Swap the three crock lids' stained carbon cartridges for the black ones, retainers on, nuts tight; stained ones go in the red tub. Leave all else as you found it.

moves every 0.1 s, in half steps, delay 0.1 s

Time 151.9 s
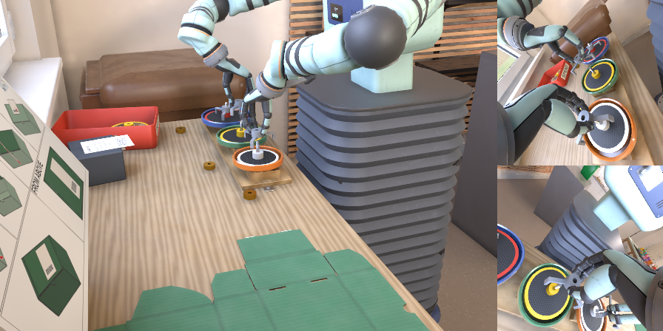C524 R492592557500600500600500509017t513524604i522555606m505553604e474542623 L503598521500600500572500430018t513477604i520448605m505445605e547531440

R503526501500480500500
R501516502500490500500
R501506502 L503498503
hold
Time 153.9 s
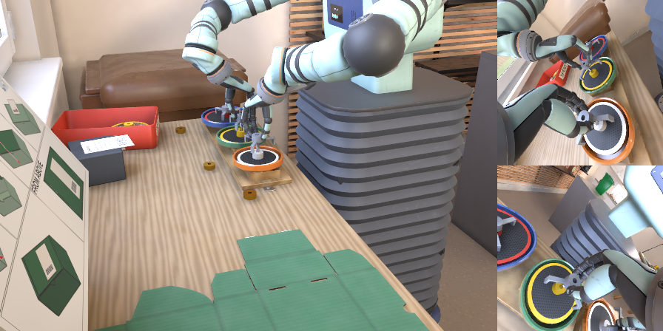C524 R493601556500600500597499525017t514524604i521555606m505552604e475547618 L503601522500600500572500430018t513477604i520448605m505445605e547534441

L503504501
hold
hold
R501504502 L501504502
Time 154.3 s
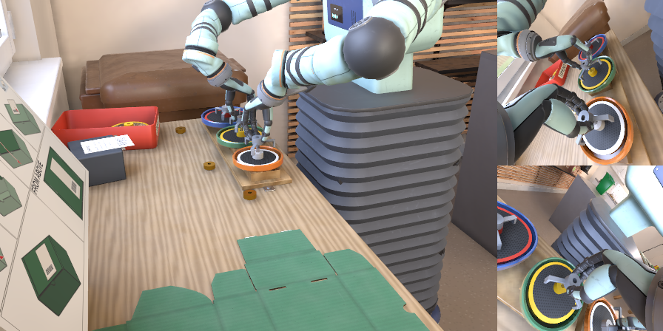C524 R493602556500600500597500525017t514524604i521555606m505552604e476548618 L503602522500600500572500430018t513477604i520448605m505445605e547535441

R501512502 L501512502
R503516501 L503516501
R503516501 L503516501
R503512501 L501512502
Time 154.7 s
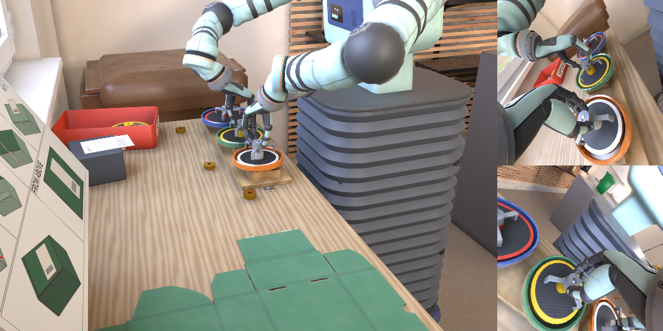C524 R493605556500600500597499525017t514524604i521555606m505552604e476550618 L503605522500600500572500430018t513477604i520448605m505445605e547537441

R503508501t501516495i498488496m500495498 L501508502t501488497i499504499m500506498
R501504502t500506499i499496499m500498500 L503504501t500496499i500502499m500502499
R501502502t500499500i500501500m500501500 Lt500501500i500499500m500499500
Ri500501500m500501500 L501498502t500501500i500499500m500499500
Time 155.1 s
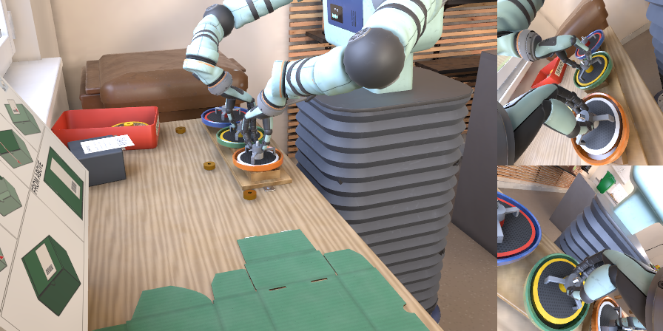C524 R493608556500600500597500525019t513523605i521555606m505553605e477551618 L503608522500600500572500430019t513478605i521448605m506445605e548539442

Rt501499500i500502500m500502500 Lt500502500i500498500m500498500
Rt500498500i500503500m500503500 Lt500502500i500498500m500498500
R501496502 L501496502i500498500m500498500
R501482502500498500500t500493500i499509500m500508500 L503482501500498500500t500507500i500491500m500492500
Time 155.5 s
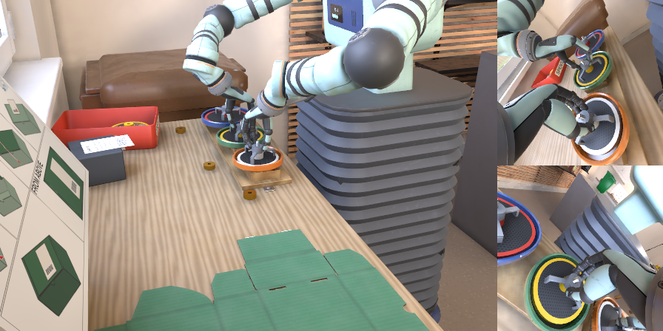C524 R493608556500600500597500525023t513521605i521558606m505555605e477551618 L503608522500600500572500430024t513480605i521445605m506443605e548539442

R503464501500494500500t500491499i499510499m500510500 L503466501500496500500t500508500i499489500m500491500
R503450501500488500500i499507499m501509500 L503454501500492500500
R500444504500484500500t499496500 L502450499500488500500t500503500
R488446513500484500500 L498456490500488500500i500498500
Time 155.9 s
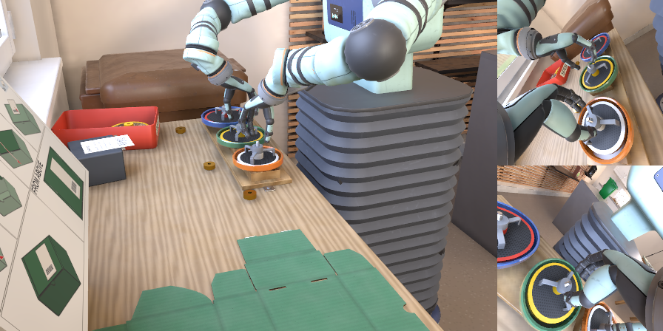C524 R493600556500600500595500531041t513513604i520567605m505565605e475547617 L503600522500600500575500434040t512487605i520435605m506434606e548536441

R470454524500484500500 L496468478500488500500
R449470540500484500500i500499500 L493482453500488500500
R434486557500482500500 L489498431500488500500
R426498564500482500500 L487518419500488500500
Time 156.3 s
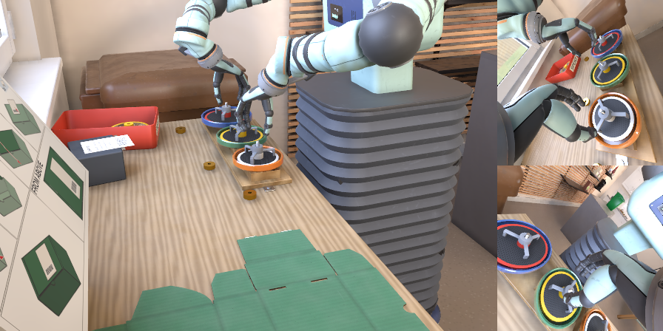C524 R484592563500600500590500543042t513512605i520567605m506566605e473538620 L501595513500600501581501441042t512488605i520434605m506433606e552529438

R422508565501484502500 L486534418500488500500
R422516565503484501500 L487548426498486501500
R422522565503482501500 L490558440498486501500e515518499
R424532565500482500500e504506511 L495558459500488500500
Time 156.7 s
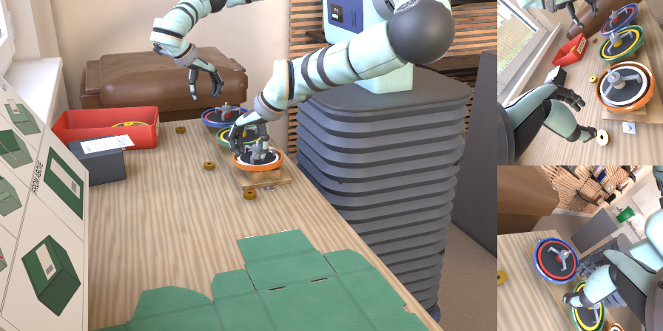C524 R466594577501600500584499554042t512512605i520566605m506566605e472535627 L498604496500600501587500450042t512488605i520434605m506433606e562528434

R427540561501482502500e504514505 L499552479500488500500
R437546555501482502500 L499538492498492501500
R448552545501484502500 L502524499498496501500
R466554530501484502500e509534484 L503508501
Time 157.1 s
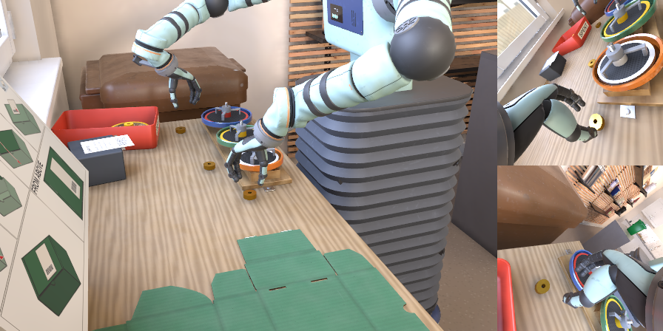C524 R451604590501600500576499565042t512512605i520566605m506566605e473539629 L497615491500600500590500456042t512488605i520434605m506433606e563534435

R488554513501482502500e510534481 L503500501
R498542505501488502500e511532485
R501528502499494503500
R503514501
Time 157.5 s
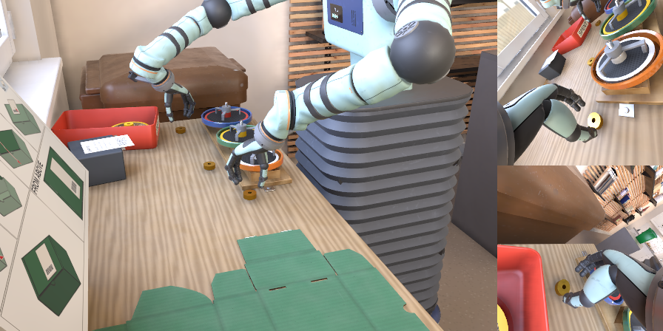C524 R447614592501600500570499572042t512512605i520566605m506566605e475546626 L498616491500600500590500456042t512488605i520434605m506433606e564535435

hold
R503498501
hold
R503498501 L501498502
R503506501 L501506502
R501516502 L501516502
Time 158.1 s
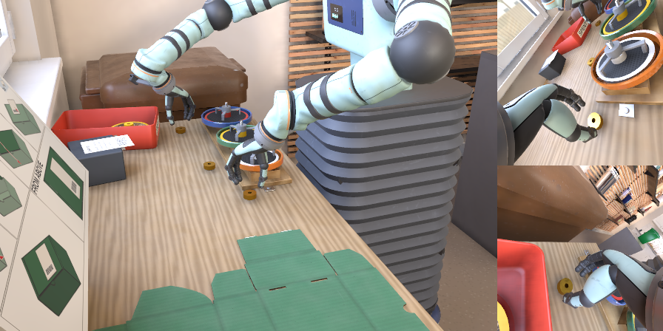C524 R447616592500600500569500573042t512512605i520566605m506566605e476548626 L498616491500600500590500456042t512488605i520434605m506433606e564535435

R501522502 L501522502
R500524500t500503500i500498500m500498500 L503526501t500497500i500503500m500503500
R501520502t500505500i500495500m500495500 L503520501t500494500i500505500m500505500
R503514501t500505500 L503512503i500505500m500506500
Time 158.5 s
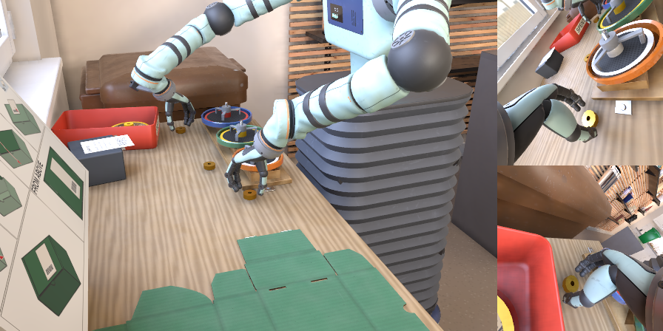C524 R447621592500600500569500573041t512512605i520566605m506566605e477551624 L497621491500600500590500456041t512487605i520434605m506434606e563539436

Rt500505500i500496500m500496500 L503506501t500495500i500506500m500506500
R503498501t500505500i500496500m500496500 Lt500495500i500506500m500506500
Rt500505500i500496500m500496500 Lt500495500i500506500m500506500
Rt500505500i500496500m500496500 Lt500495500i500506500m500506500
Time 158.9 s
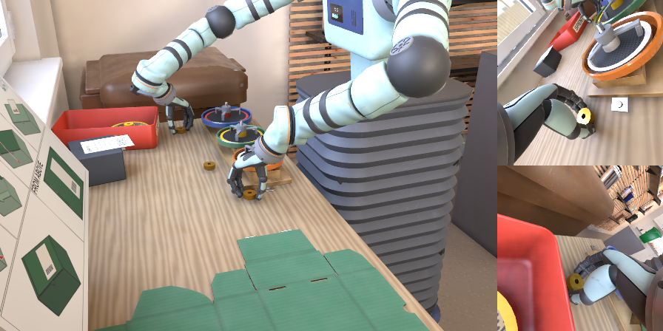C524 R447623592500600500569500573031t513517605i520561605m505561605e478553623 L498623491500600500590500456029t513482605i520440606m506440606e563541437

Rt500505500i500496500m500496500 Lt500498499i500502499m500501499
Rt500504499i500499500m500499500 Lt501490497i499504498m500504498
Rt501512497i500495499m500496499 Lt502481494i499508497m499507496
R501494502t502520494i499491498m499492497 L501494502t502476493i498511497m499510496
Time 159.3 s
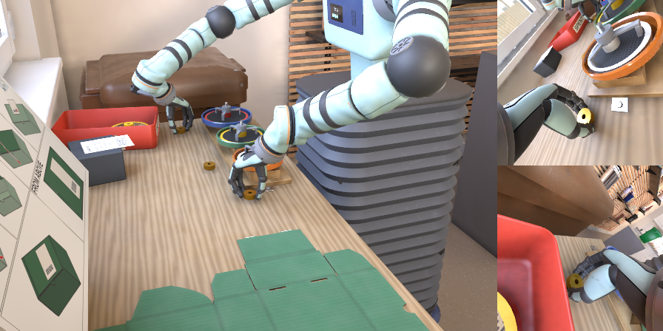C524 R447623592500600500569500573025t513520605i520558606m505558605e478553623 L498623491500600500590500456025t512481605i520443605m506444605e563541437

R503482501500498500500t502521493i499489497m499490496 L501478502500496500500t502478493
R503466501500496500500t502521493i498488497m499488496 L503460501500490500500
R503450501500492500500 L503444501500482500500
R503440503500488500500 L502430506500474500500
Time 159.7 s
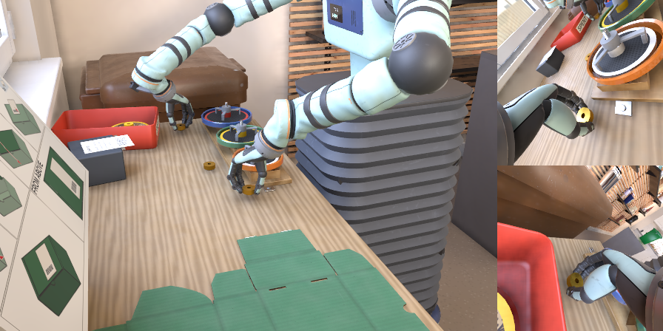C524 R447620592500600500567500574022t513523604i520558605m505557605e477550624 L497619491500600500592500460022t513478604i520443605m505444605e564539436

R507434502500486500500 L505414519500470500500
R518432502500486500500e484442519 L507408536500470500500
R540434504500486500500e487436528 L512418560500470500500
R567438507499486498500e492440537 L514434582499470498500e428518525
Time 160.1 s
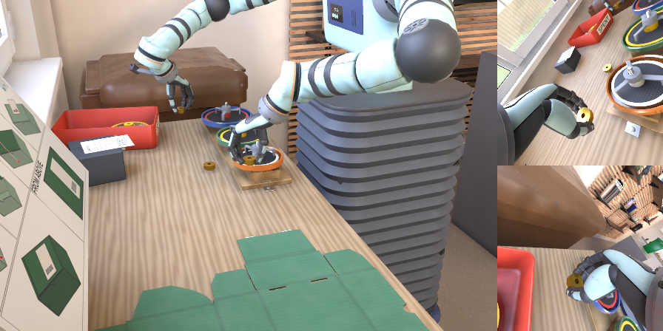C524 R448608592500600500561500579022t513523604i520557605m504557605e474539630 L498604494500600501597500478022t513478604i520443605m505444605e565534435

R585448511501486497500e499454537 L515460592499470498500e405542544
R592462513501486497500 L515486592498468501500e403564562
R589476510499486498500 L513508574498468501500
R582490508501486497500 L511524552498472501500t501480494
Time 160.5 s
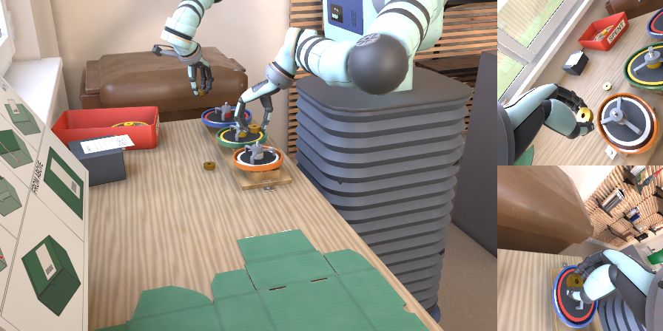C524 R466595594499600500550500587022t513523604i520557605m504557605e473529639 L501593515500600501600500504022t513478604i520443605m505444605e547543444

R564506506501486497500 L507528525500480500500
R544518503499488498500 L503524507500490500500
R523524500499492498500 L502512499
R508522499501496497500
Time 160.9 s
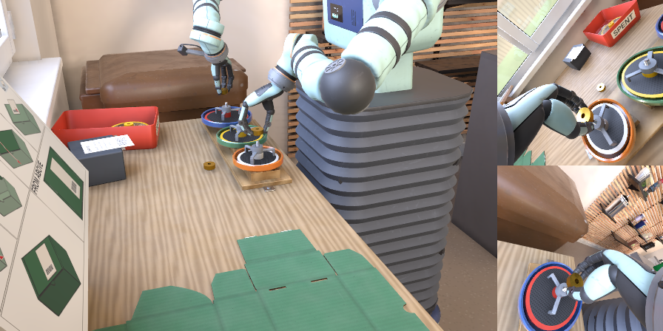C524 R480596596499600500540500591022t513523604i520557605m504557605e474530641 L502599522500600500598500519022t513478604i520443605m505444605e540554453

Rt501521493m501490496 L502498499
R503500501
R503498501
hold
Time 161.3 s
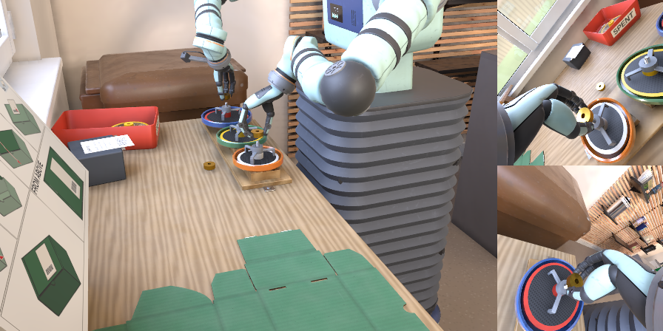C524 R481599596501600500539499592022t513523605i520557605m505557605e474532640 L503599522500600500598500519022t512478604i520444605m505444605e541554453

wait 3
R502496499
hold
R502498499
hold
hold
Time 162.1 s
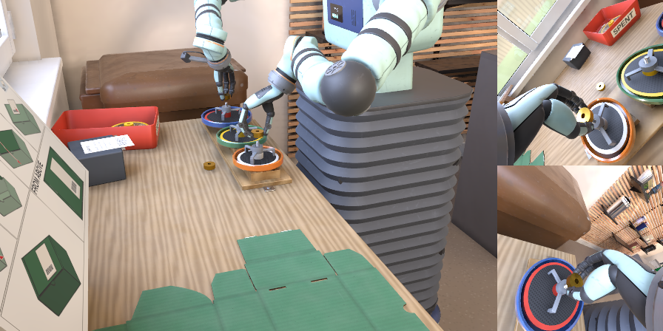C524 R481600595501600500539499592022t513523604i520557605m505557605e474532640 L503599522500600500598500519022t512478604i520444605m505444605e541554453

L502498499
R504500499 L502500499
R506504498 L502504499
R504506500 L502506499
R503508501 L502508499
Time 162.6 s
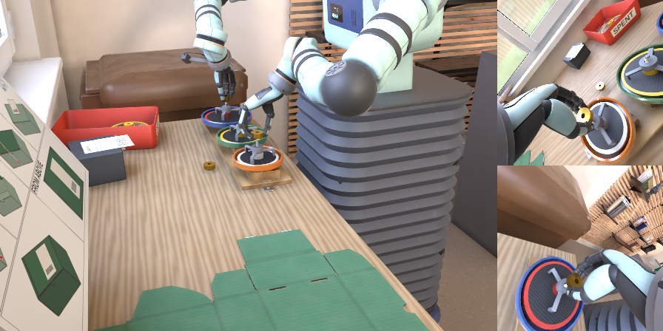C524 R481600595501600500539499592022t513523604i520557605m505557605e474533640 L503600521500600500598500519022t512478604i520444605m505444605e541554453

R503508501 L503508501t500480493
R503508501 L503508501
hold
L502500499
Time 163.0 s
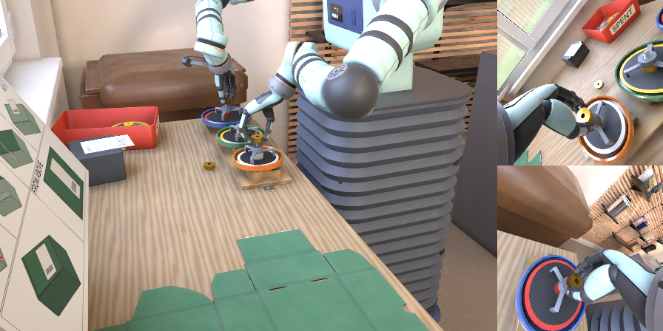C524 R481603595501600500539499592022t513523604i520557605m505557605e475535640 L503603521500600500598500519022t511478604i520444605m505444605e542555453

R502498499
hold
hold
hold
R501500502 L501502502
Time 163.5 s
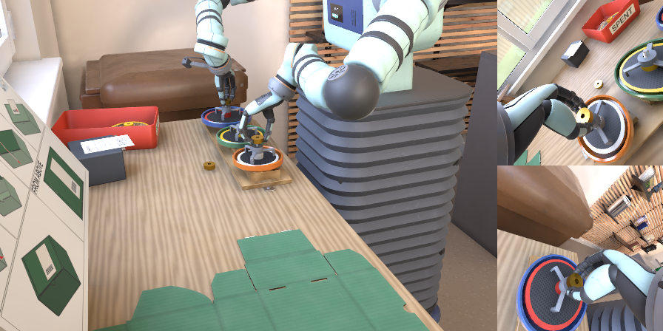C524 R481603595501600500539499592022t513523604i520557605m505557605e475535640 L503603521500600500598500519022t511478604i520444605m505444605e542556453

R501504502501502502500 L499504503501502502500t503480494i498511497
R501502502501522502500 L501502502501522502500
R501500502500546500500 L500498500500544500500
R501500502498568501500 L500498500500568500500e512434459
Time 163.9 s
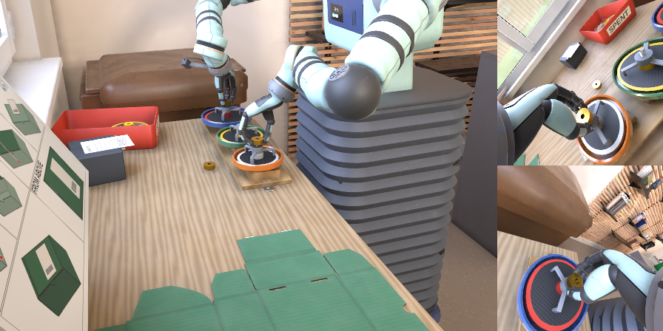C524 R481604595500600501542499591022t512523604i520557605m506557605e475536640 L502604522500600500599500516022t511479604i520444605m505444605e543555451

R501500502498586501500 L501498502500586500500
R503500501500594500500 L501498502500594500500
R503500501500596500500 L503498501500598500500
R503500501500596500500 L503498501502598499500e468400499
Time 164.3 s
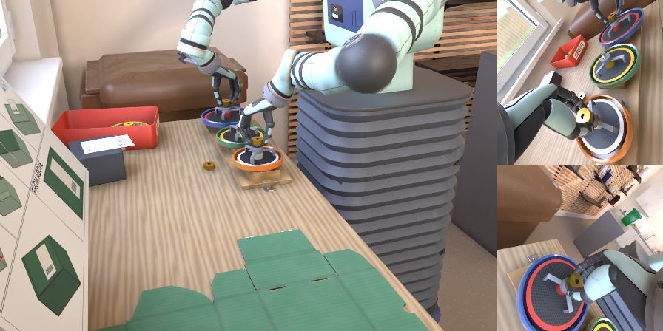C524 R481604596500600501588500547022t512522604i520557605m506557605e477536647 L502604522500600499589500454022t512479604i519444605m504445605e546539443

R501500502500590500500 L503498501502592499500
R501500502498570501500 L501498502502570499500
R503498501498548501500 L501498504502548499500
R502500499500540500500 L503500507502538499500t501478493m501508497e398374617
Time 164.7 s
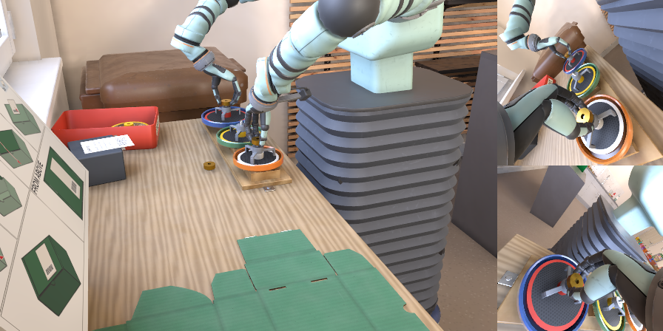C524 R481604596500600500599500485022t512522604i520557605m506557605e483536659 L503604522500600500542500409022t512479604i519444605m504445605e536517447

R502500499500538500500 L498498501500534500500e391368660
R501500504498538501500 L494496496496536501500i499507497m501505498e429418635
R501500502498548501500 L500496500498548501500e461468585
R500500500501562502500 L502498499500562500500t500477493i499510497m500506498e473494555
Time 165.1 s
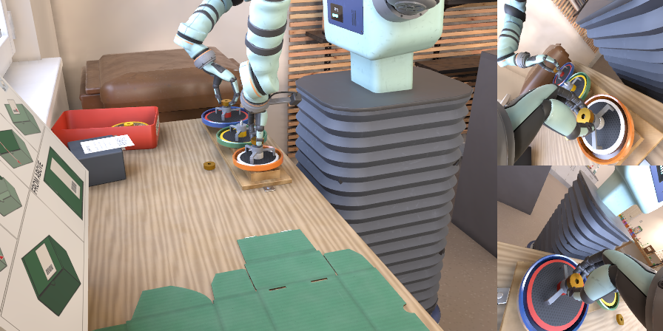C524 R481604596501600500590500456022t511523604i520557605m506557605e487535664 L502604522499600501515501401022t513480604i519445605m505446605e518494472

R500500500501570502500 L501498497497572499500e476504550
R500500500500582500500t504521493i498488496m499489496 L502498499497582499500e474506557
R501500502500592500500 L503498501498590501500t499479493m500509497e475516554
R501500502501594502500 L501498502498596501500e481524535
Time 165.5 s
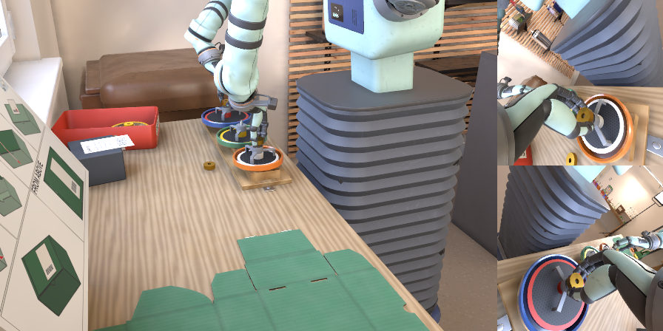C524 R481604596501600501555500416022t512522604i520557605m506557605e494532674 L502604522500600501462501408022t513478604i520444605m506444605e513494483

R501500502501594502500e535482532 L500498500498596501500e481532518
R503500501499590503500e538508528 L500498500498590501500e486534514
R502500499498586501500 L500498500498586501500e489534511
R500500500498574501500e534546517 L500498500498574501500e490526519
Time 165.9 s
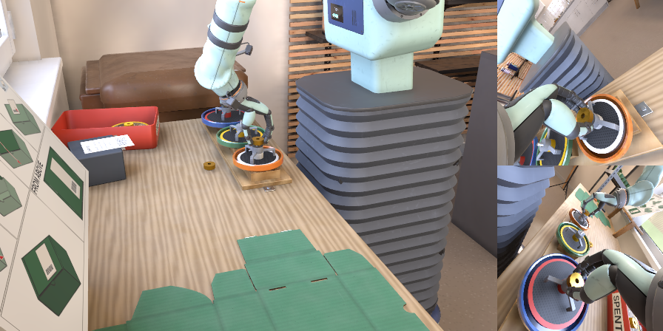C524 R481604596500600501487501401022t513523604i520557605m505557605e502529681 L503604521500600501410500455022t511478604i520444605m506443605e510500488

R500500500499558503500t502517495i499490497m500492497 L500498500500558500500t501484495i498509497m499508497
R500498500501536502500t500507498i499496499m500497499 L500496500500536500500t501494499i499504499m500503499
R500496500501516502500t499500500i500501500m500501500 L500494500t500501500i500499500m500499500
R500496500501502502500t500499500m500501500 L500494500499500503500t500501500i500499500
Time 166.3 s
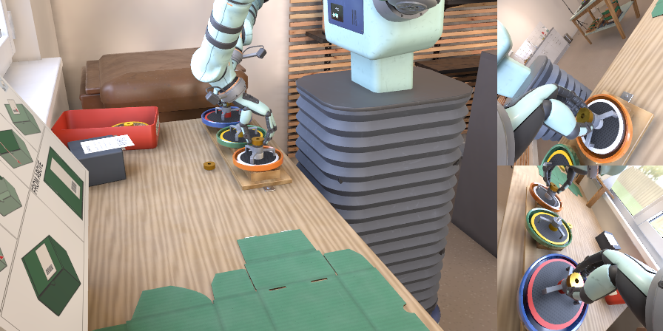C524 R481604596501600500446501416022t513522604i520557605m505557605e507537684 L502604521501600500400501498023t511478604i520443605m505443606e508503492

R500496500500490500500t500499500i500502500m500502500 L500496500501490502500t499502500i500499500m500498500
R502496499500472500500t500498500i500502500m500503500 L502498499500472500500t500502500i500498500m500498500
R504498499500454500500t500494500i500505500m500505500 L502498499500454500500t500505500i500496500m500495500
R504498499500434500500i499506500m500505500 L502498499500436500500t501505500i499494500m500495500
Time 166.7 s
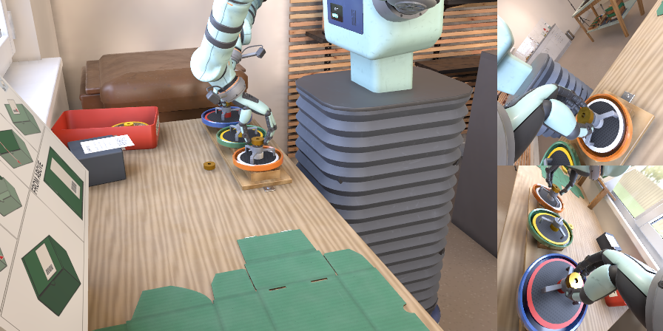C524 R481604596500600500454500411027t513520605i520560605m505559605e507534684 L502604522500600500401500488028t511481604i521440606m506440606e508502490

R500496500502420499500i500503500 L504498499500420500500
R499496498502412499500 L504496499500412500500i500498500
R503496497500404500500i500499500 L504496499502404499500m500500499
R503494497497398499500 L504498499503400501500i500501500
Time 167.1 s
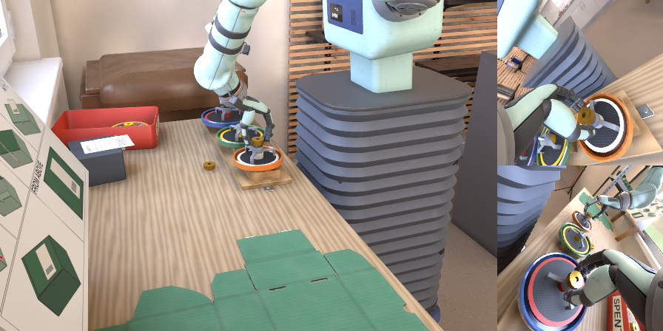C524 R481604596500600502510502400037t513515605i520565605m505564605e499528679 L502604522500600499424500435037t512485604i520435606m506436606e513503477

R503494497497398499500 L504498499501400502500
R504496499499398498500 L502498499500400500500
R504498499502398499500 L502498499500400500500
R502496499503398501500 L504498499500400500500
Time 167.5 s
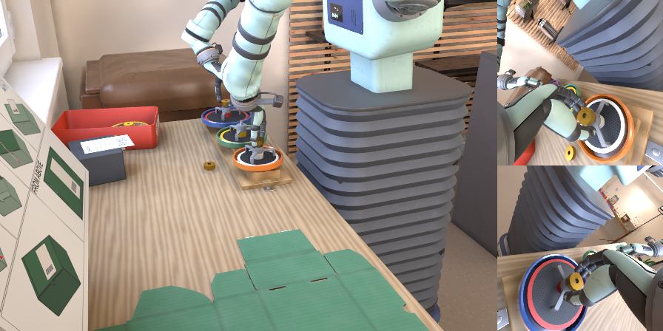C524 R481604596500600499576499436037t513514605i520564605m505564605e490534670 L502604522500600500491500400037t512485604i520436606m506436605e521501464

R502496499503398501500 L504496500501400502500
R502498499503398501500 L503496501501400502500
R502498499501398502500 L502498499501400502500
R502498499501398502500 L502498499501400502500e501562487
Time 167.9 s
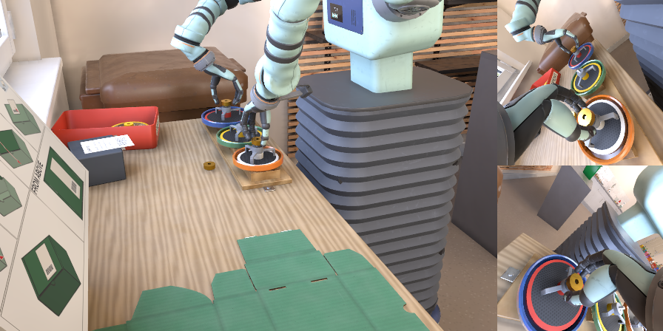C524 R481604596500600499600500498037t513514605i520564605m505564605e481537655 L502604522500600500556500417037t512485604i520436606m506436605e527505456

R501498502503398501500t500501500 L503498501500402500500i500501500
R501498502503404501500t500505500i500495500m500496500 L501498504498410501500t500495500i500506500m500504500
R500498500501418502500 L501498504499420503500e470556533
R500498500501440502500t500505500i500495500m500496500 L501498504499440503500i500506500m500505500
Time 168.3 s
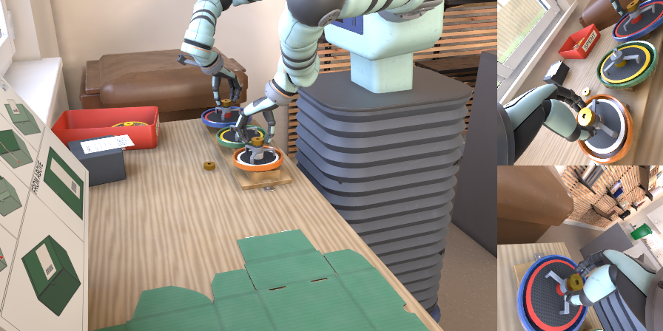C524 R481604596501600500566500575035t513515605i520563605m505563605e476536643 L502604521501600500599499487035t512485604i520437606m506437605e525519456

R503496501501464502500t500505500i500495500m501496500 L501498504498464501500t500496500i500506500m500504500
R503496501501482502500t500505500i500495500m501496500 L501496504498482501500t501501500i500506500m500504500
Rt499500500i500495500m500496500 Lt501501500i500502499m500504500
Rt499502499i500499500m499500500 L501498502i500501499m500504500
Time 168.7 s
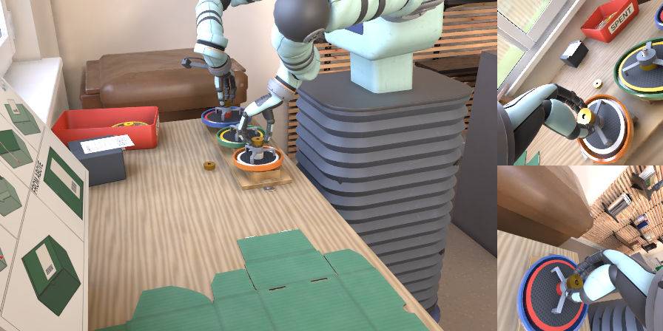C524 R481604596500600500539500592025t513520605i520557605m506558605e475536640 L502604521500600500598500520026t512482605i520443606m506442605e521524461

R502498499500500500500t500511498i499496499m500497499 Lm500505500
Rt501519494i499492497m500493497 Lt501493499i499505499m500501499
Rt502523492i499490496m500490496 Lt501485497i499508498m499504498
Rt502521493i499490497 Lt502483496i499509498m499505497
Rt501521493i498489497m499489496
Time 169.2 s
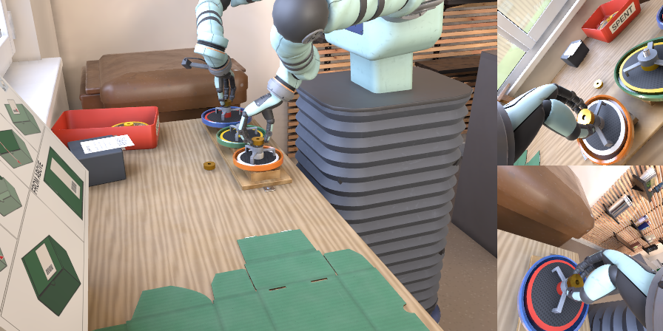C524 R481604596500600500538500592022t513522604i520556605m505558605e475536640 L502604521500600500598500520024t512481604i520445605m505445605e521525461

Lm500506498
R505496502
hold
hold
R503496501500504500500 L503496501501504502500
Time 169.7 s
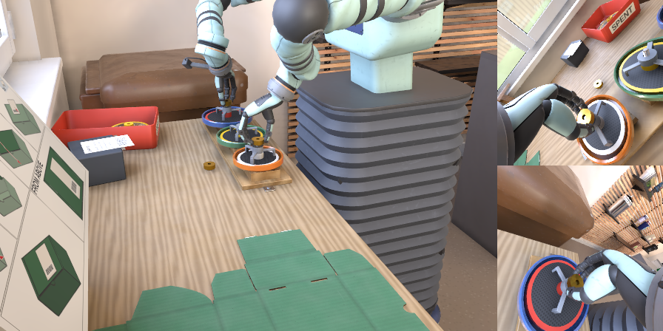C524 R481604596500600500538500592022t513522604i520556605m505557605e475536640 L502604521500600500598500520023t512481604i520445605m505445605e521525461

R503496501500522500500 L503496501501522502500
R503496501500544500500 L503498501500544500500e519474476
R503496501500568500500 L503498501500568500500
R503498501500586500500 L503498501500586500500e529442468
